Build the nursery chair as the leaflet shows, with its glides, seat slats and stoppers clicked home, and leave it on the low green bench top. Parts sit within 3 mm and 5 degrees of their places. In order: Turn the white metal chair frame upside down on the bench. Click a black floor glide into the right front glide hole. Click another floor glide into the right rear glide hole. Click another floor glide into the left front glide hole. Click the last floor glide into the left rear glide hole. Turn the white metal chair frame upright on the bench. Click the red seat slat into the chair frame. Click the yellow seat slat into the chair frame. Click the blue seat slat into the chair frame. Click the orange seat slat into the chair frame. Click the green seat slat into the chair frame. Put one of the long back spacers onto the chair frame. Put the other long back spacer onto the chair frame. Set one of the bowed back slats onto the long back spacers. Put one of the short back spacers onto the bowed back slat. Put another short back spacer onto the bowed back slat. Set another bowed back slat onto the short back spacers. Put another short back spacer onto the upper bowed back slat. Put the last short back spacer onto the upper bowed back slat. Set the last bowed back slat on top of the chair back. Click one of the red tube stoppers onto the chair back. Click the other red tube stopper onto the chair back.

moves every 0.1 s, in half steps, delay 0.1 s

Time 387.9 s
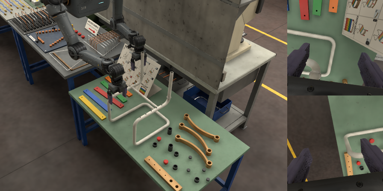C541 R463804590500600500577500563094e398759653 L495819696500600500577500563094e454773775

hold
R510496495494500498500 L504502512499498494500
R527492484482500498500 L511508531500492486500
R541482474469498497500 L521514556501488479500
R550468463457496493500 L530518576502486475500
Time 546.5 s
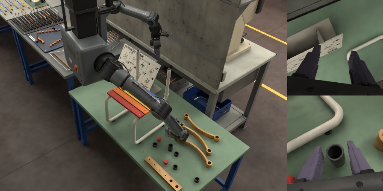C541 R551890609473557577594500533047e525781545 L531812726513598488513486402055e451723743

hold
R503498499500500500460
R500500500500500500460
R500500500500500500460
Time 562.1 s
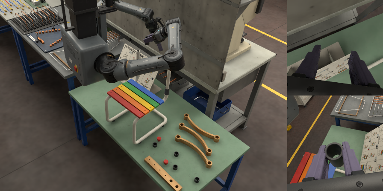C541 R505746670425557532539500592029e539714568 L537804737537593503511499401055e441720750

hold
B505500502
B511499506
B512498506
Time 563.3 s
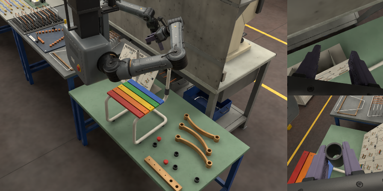C541 R508746672424557531538500592029e543714570 L539804740537593503513499401055e443720752

R500514500e500514500 L500514500e500514500
R500532500e500532500 L500532500e500532500
R498544499e500544500 L498546499e500544500
R500548500e500546500 L500548500e500546500
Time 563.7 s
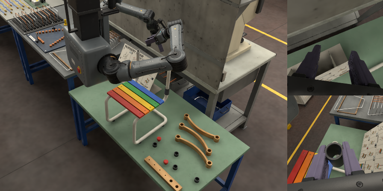C541 R508753672424557531538500592029e543720570 L539811740537593503513499401055e443726752

R502548501e500546500 L500546500e500546500
R500540500e500542500 L500540500e500542500
R500526500e500532500 L500526500e498532499
R500510500
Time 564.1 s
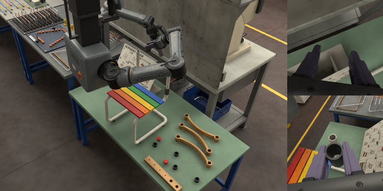C541 R508761672424557531538500592029e543729570 L539819740537593503513499401055e443735752

L502500501
hold
hold
hold
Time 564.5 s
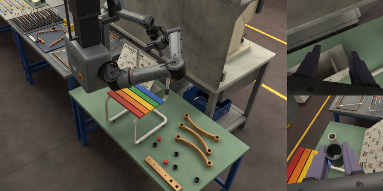C541 R508762672424557531538500592029e543729571 L539819740537593503513499401055e443735752

R501496506499496509500
R504492512500492519500
R508482517501484524500
R508474517503476525500
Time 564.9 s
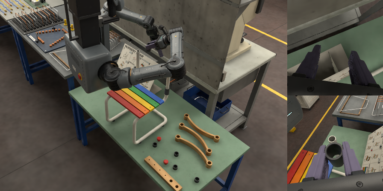C541 R509759674416548526531504595029e544730576 L539819740537593503513499401055e443735752

R505476515503470514500
R501486510506466499500
R496504509505468484500
R492524509503474476500
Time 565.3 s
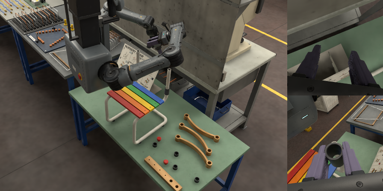C541 R509757677411546506508502600029e537718591 L539819740537593503513499401055e443735752

R493530507502480478500
R494524506502486482500
R498514503
hold
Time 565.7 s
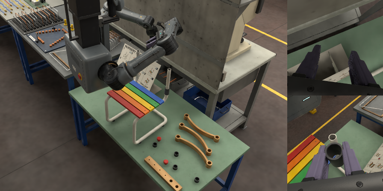C541 R508762678418557498497500600029e531710598 L539819740537593503513499401055e443735752

hold
hold
R478500498
R455502492
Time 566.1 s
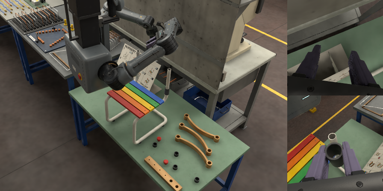C541 R506762678418557498497500600029e532710597 L539819740537593503513499401055e443735752

R444504490501500498500
R443502492
R447502494
R457502493
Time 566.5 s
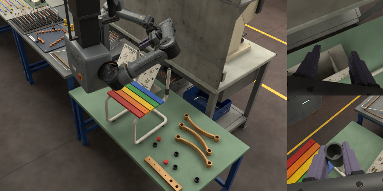C541 R494763676418558498497500600029e536715593 L539819740537593503513499401055e443735752

R476506497
R493510500
R500514500
R500514500
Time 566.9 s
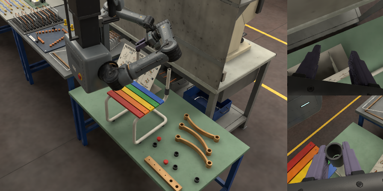C541 R491765676418558498497500600029e537717592 L539819740537593503513499401055e443735752

hold
hold
hold
R500520500
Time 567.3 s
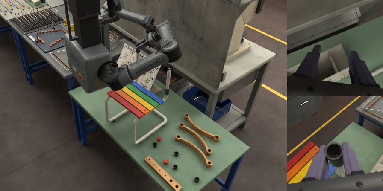C541 R491766676418558498497500600029e537717592 L539819740537593503513499401055e443735752

R500542500
R498556499
R500560500
R500562500
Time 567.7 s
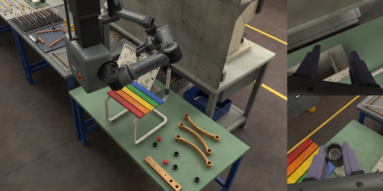C541 R491777676418558498497500600029e539722594 L539819740537593503513499401055e443735752

R497564501
R497564501
R498564499
R498564499e509536513
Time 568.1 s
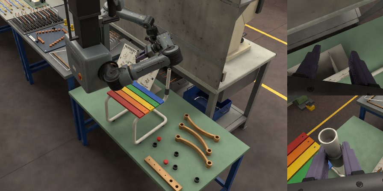C541 R491791676418557498497500600029e540727596 L539819740537593503513499401055e443735752

R500562500e507534514
R500564500
R500564500
R499558502
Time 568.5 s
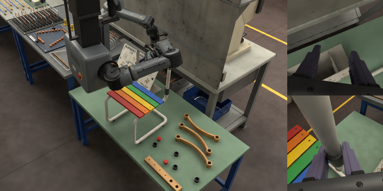C541 R491805676418557498497500600029e542735600 L539819740537593503513499401055e443735752

R500550500
R500538500
R500524500
R500512500
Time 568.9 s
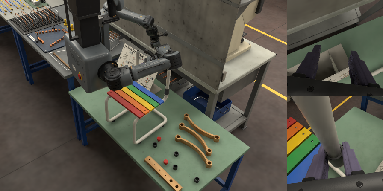C541 R491814676418557498497500600029e542739602 L539819740537593503513499401055e443735752

hold
hold
R500502500500500500516
hold
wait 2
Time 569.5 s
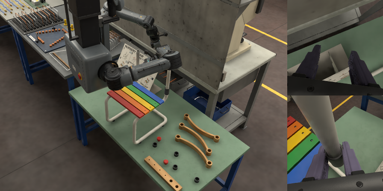C541 R491814676418557498497500600033e542739602 L539819740537593503513499401055e443735752

hold
hold
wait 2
R523490501
R547480501500502500489
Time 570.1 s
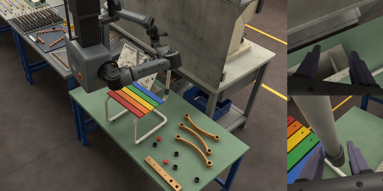C541 R491814676418557498497500600045e542738602 L539819740537593503513499401055e443735752

R570484502503506499500
R585498500508510498500
R596524498516520498500
R605544496521528497500
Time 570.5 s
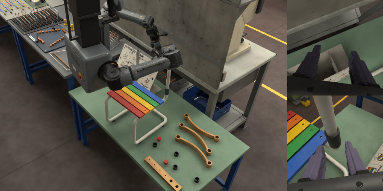C541 R508812676419558506503495600034e543737597 L539819740537593503513499401055e443735752

R609552489522534495500
R608550484522540495500
R606548473518544497500
R601546461517548499500
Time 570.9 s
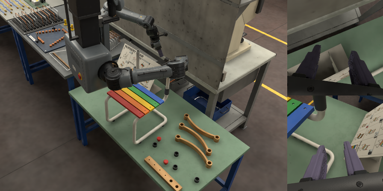C541 R532823673426557537530478593034e547748579 L539819740537593503513499401055e443735752

R593542444512552500500
R579538425504554500500
R561536409494552501500
R547536397484548502500
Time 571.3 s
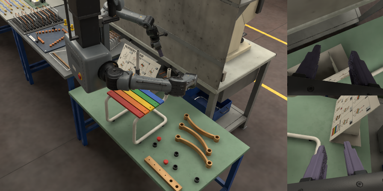C541 R551832659447554565563474573034e543757553 L539819740537593503513499401055e443735752

R539538392475540498500
R535546390467532496500
R540556393462524492500
R546562399459518490500
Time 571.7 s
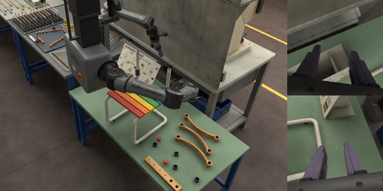C541 R560842635467568565581485556034e537755537 L539819740537593503513499401055e443735752

R554570404455512488500
R561576413455506485500
R569578423456504484500
R576580430459502483500
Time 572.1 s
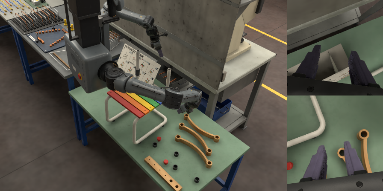C541 R572858614480589542585494552034e540755542 L539819740537593503513499401055e443735752

R579582437460498481500
R581582445463496481500
R581578452464496482500
R575572460469496482500
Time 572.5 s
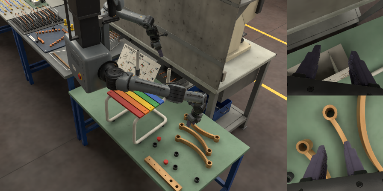C541 R590876600492599515584499554034e545761560 L539819740537593503513499401055e443735752

R554558475480496487500
R532544487488496492500
R515524495493498496500
hold
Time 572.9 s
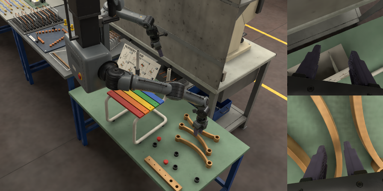C541 R600887595499600501583500556034e545770571 L539819740537593503513499401055e443735752

hold
hold
R502516501
R502532501
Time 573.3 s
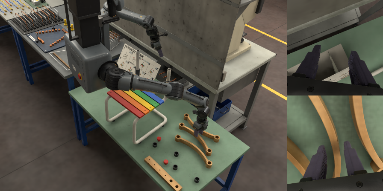C541 R600888595500600500583500555034e545771572 L539819740537593503513499401055e443735752

R499538502
R500532500
R500518500
hold
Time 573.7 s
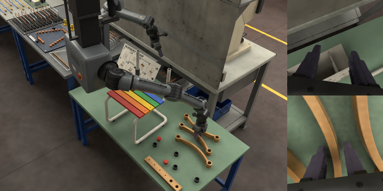C541 R600895595500600500583500556034e544777576 L539819740537593503513499401055e443735752

hold
R503500499500500500466
hold
hold
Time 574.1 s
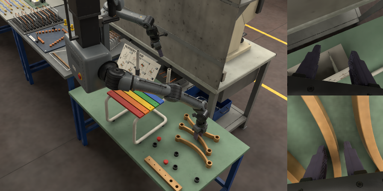C541 R600895595500600500583500556034e544777576 L539819740537593503513499401055e443735752

R497500501
hold
R500500500
hold
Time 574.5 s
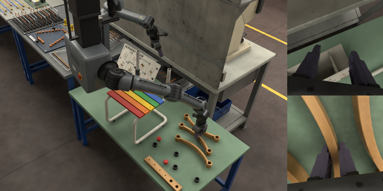C541 R600895595500600500583500556015e544777576 L539819740537593503513499401055e443735752

hold
hold
hold
R500478500
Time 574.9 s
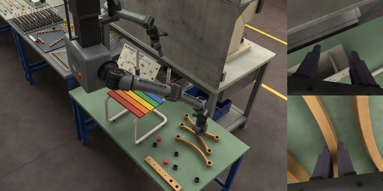C541 R600895595500600500583500556015e544777576 L539819740537593503513499401055e443735752

R500452500
R509426504506500499500
R515408510511500502500
R520396517518500502500
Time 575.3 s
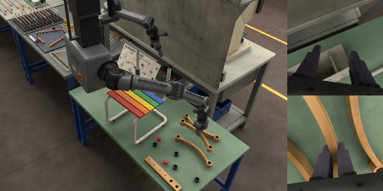C541 R602880596500600504583497556015e546765568 L539819740537593503513499401055e443735752

R522390521522502502500
R519386522524502503500
R513384525524500503500
R505384525522500502500
